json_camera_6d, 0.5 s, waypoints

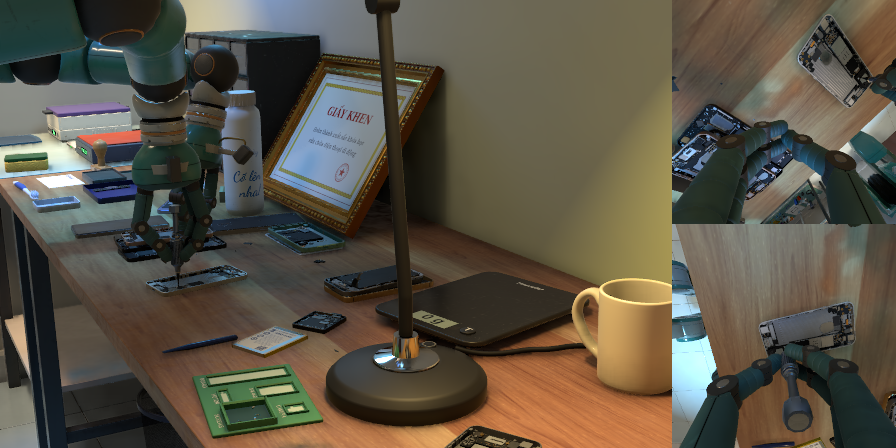R -219 35 1245, 3 97 25, 90 -14 41, 3, tips 0 -9 145, 12 9 146, -12 13 145. L -223 0 1384, -18 98 1, -34 -5 -94, 0, tips 0 6 145, 12 -4 146, -12 -3 146. Base. Camera 391, -2 -97 -25
{"right": {"position": [-0.219, 0.035, 1.245], "rotation": [-0.427, -0.212, 0.879, 0.903, -0.136, 0.406], "gripper": 0.003, "thumb": [0.000, -0.009, 0.145], "index": [0.012, 0.009, 0.146], "middle": [-0.012, 0.013, 0.145]}, "left": {"position": [-0.223, 0.000, 1.384], "rotation": [0.922, 0.174, -0.345, -0.341, -0.052, -0.939], "gripper": 0.000, "thumb": [0.000, 0.006, 0.145], "index": [0.012, -0.004, 0.146], "middle": [-0.012, -0.003, 0.146]}, "base": [0.000, 0.000, 0.000]}

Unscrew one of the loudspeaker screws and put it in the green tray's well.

{"right": {"position": [-0.219, 0.037, 1.243], "rotation": [-0.725, -0.147, 0.673, 0.688, -0.202, 0.697], "gripper": 0.000, "thumb": [0.000, 0.011, 0.134], "index": [0.012, -0.001, 0.142], "middle": [-0.012, -0.009, 0.134]}, "left": {"position": [-0.223, 0.000, 1.384], "rotation": [0.922, 0.174, -0.345, -0.341, -0.052, -0.939], "gripper": 0.000, "thumb": [0.000, 0.004, 0.144], "index": [0.012, -0.002, 0.145], "middle": [-0.012, -0.002, 0.146]}, "base": [0.000, 0.000, 0.000]}
